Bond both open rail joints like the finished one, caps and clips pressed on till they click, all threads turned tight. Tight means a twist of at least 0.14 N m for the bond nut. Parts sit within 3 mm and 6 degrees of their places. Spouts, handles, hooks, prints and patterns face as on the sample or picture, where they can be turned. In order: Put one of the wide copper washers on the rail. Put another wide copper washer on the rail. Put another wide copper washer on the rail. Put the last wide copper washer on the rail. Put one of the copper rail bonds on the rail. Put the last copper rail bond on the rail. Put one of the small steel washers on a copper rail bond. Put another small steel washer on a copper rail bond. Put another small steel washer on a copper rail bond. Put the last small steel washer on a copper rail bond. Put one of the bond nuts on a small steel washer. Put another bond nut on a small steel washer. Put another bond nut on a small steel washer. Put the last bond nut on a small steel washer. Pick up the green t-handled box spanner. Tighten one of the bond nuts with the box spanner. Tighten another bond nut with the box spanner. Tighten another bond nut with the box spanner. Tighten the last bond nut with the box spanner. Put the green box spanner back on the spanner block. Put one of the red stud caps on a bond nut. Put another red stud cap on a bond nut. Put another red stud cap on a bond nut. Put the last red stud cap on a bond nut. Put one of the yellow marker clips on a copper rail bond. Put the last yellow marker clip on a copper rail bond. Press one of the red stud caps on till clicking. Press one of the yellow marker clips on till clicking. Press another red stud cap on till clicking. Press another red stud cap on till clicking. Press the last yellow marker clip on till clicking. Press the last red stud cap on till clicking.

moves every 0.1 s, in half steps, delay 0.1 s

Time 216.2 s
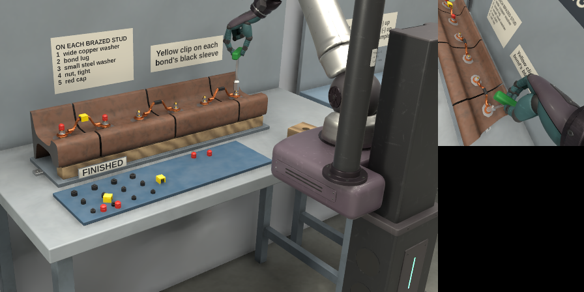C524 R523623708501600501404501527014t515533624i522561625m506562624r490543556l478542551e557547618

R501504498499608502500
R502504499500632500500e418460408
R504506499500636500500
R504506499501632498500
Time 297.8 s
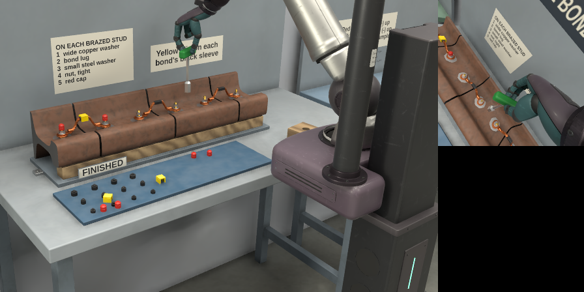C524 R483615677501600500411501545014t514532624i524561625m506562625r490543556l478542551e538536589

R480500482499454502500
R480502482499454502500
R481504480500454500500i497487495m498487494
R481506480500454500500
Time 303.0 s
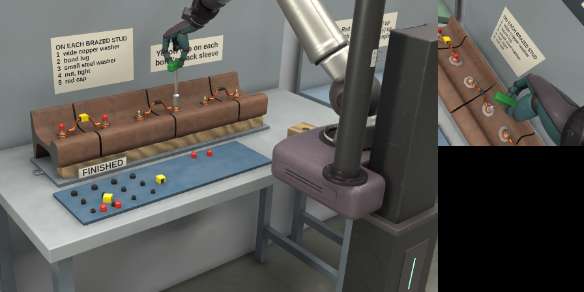C524 R475623671501600500417501556014t514533624i523561625m507563625r490543556l478542551e533538586

R502508501502626501500e374588373
R502506501502624501500e370622387
R502504499502624501500
R502504501502630501500
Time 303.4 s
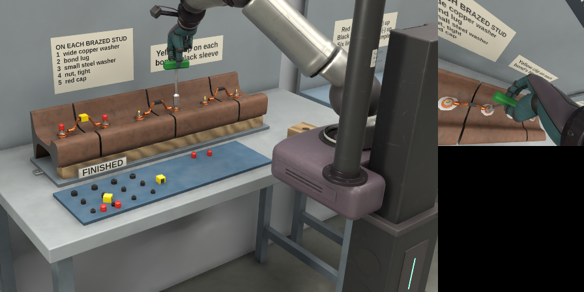C524 R476623672500600499474501597014t514533624i524561625m508563625r490543556l478542551e515548567

R502504499504622499500
R502506499504588499500
hold
hold
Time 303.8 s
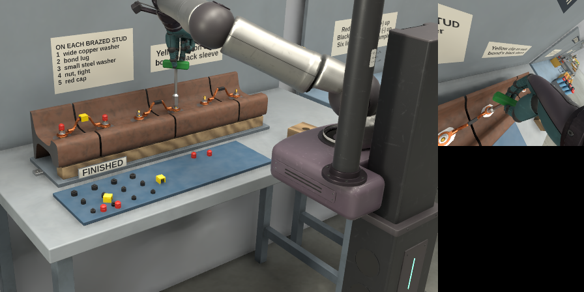C524 R475623672500600501534499594014t514533624i524561625m508563625r490543556l478542551e501570561

hold
Rt506527489
hold
R502498501
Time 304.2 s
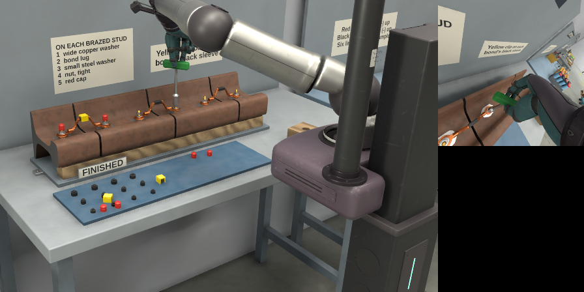C524 R476623672500600501538499593014t515533624i524561625m508563625r490543556l478542551e500571562

R502490501
R502486501500468500500e511472489
R502486499500422500500e536424483
R505490497500386500500m498487494
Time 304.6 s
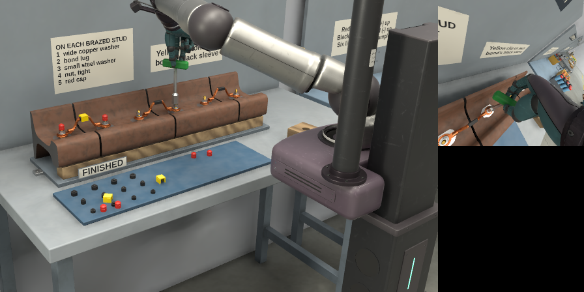C524 R475622672500600500530500596014t516533624i524562625m508562625r490543556l478542551e501570562

R505496497500374500500t503526489i497486495
R502498499500374500500
R501498498502376501500e625378602
R501494498502376501500t503527489
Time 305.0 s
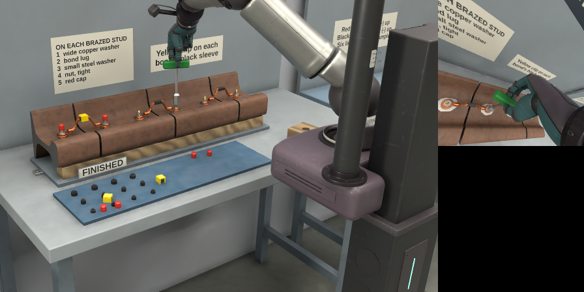C524 R476623672501600499461502592014t516533624i523562625m506562625r490543556l478542551e514549566

R501490496501372502500e607446621
R501488498501366502500e583482625
R501490498501360504500e558516626
R502492499499362504500e534544624
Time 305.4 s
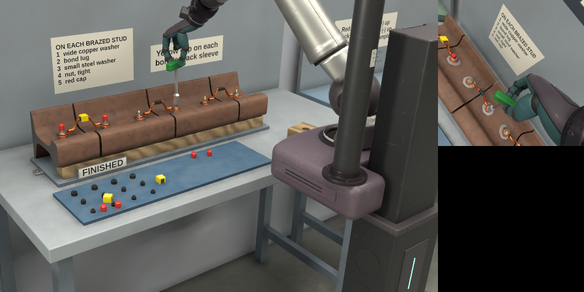C524 R475622671503600500409502542014t516533624i523562625m506562625r490543556l478542551e532538585

R504502499499396504500
R506512502499446504500
R504514499499518504500
R502508499499580502500
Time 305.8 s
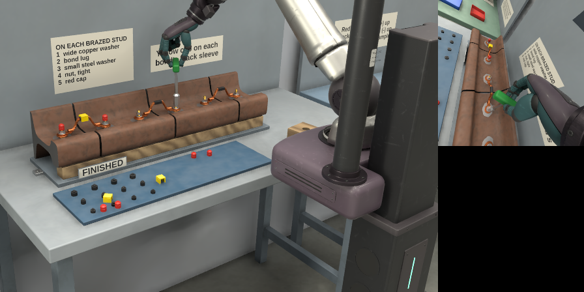C524 R475623671500600502401501490014t516533624i523562625m506562625r490543556l478542551e536543600

R502506499498620499500t502527489e474462401
R502508499498636499500
R504508501500636500500
R504508501502632501500e401536372
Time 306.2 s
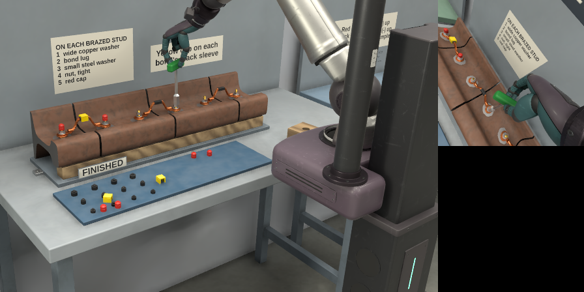C524 R475623671501600500414501551014t516533624i523562625m506562625r490543556l478542551e533538588

R503508503502626501500e378576372
R502506501502624501500e367614382
R502506501504624501500t502528488i498485494
R502504501504630501500
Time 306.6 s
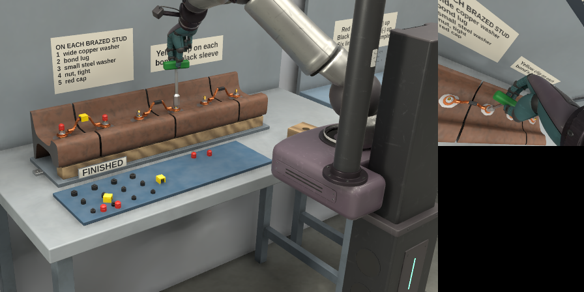C524 R476623672500600499469501595014t515533624i523562625m506562625r490543556l478542551e516546568

R502504499504630499500
R502496499502600499500t504529487m499486494
R502488499502552499500
R504486499500482500500t504530487e506486493
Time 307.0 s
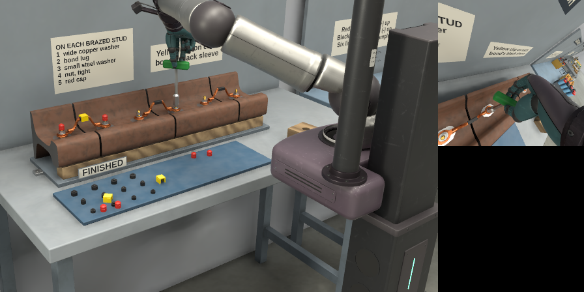C524 R475623672500600500533500595014t514533624i523561625m506562625r490543556l478542551e501569561

R504486499500420500500
R503492497500384500500
R502496499500374500500t503529487
R502498499502374501500
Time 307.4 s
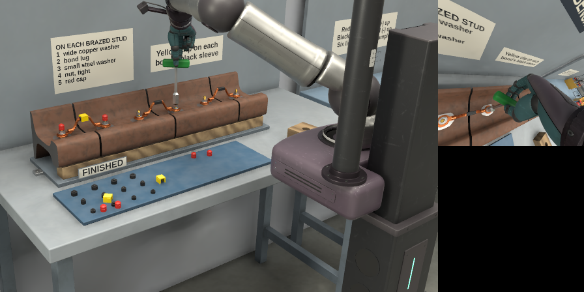C524 R476622672501600499492501600014t515533624i523562625m506562625r490543556l478542551e506560561

R501496498502376501500t503528488e627384604
R501494496501376502500
R499490496501370502500e601456622
R501490498501366502500e577490625
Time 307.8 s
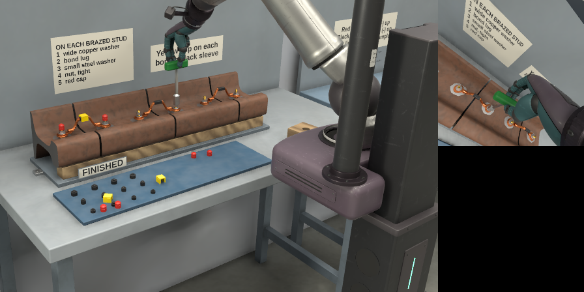C524 R476623671502600499429502570014t515533624i523562625m506562625r490543556l478542551e525540576

R500490500501360504500e552524627
R502494501499366504500e531548621
R504504501499404504500
R506512500499460504500
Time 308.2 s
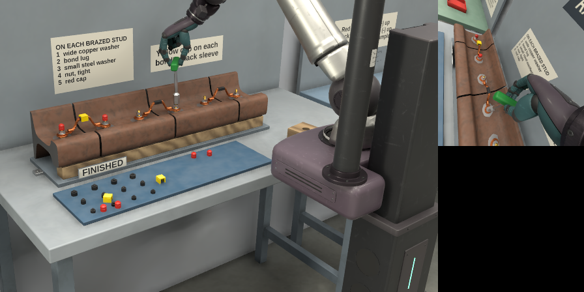C524 R475622671502600501400502501014t515533624i523562625m506562625r490543556l478542551e535541595

R504512499499532502500
R503506497499590502500
R502506499498626499500e469464396
R504508499498638499500
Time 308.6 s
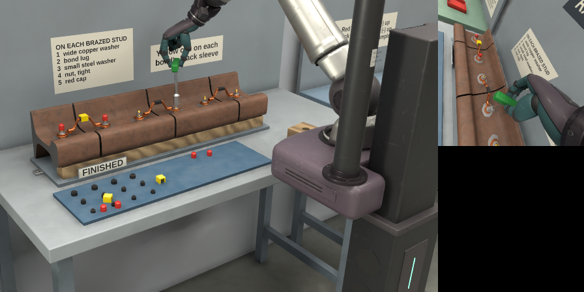C524 R475623671501600501402500518014t514533624i523561625m506562625r490543556l478542551e536541596

R504508501500636500500e419510373
R504508501502630501500e396544373
R502508501502624501500e377584374
R502506501504624501500t504529487e372618387
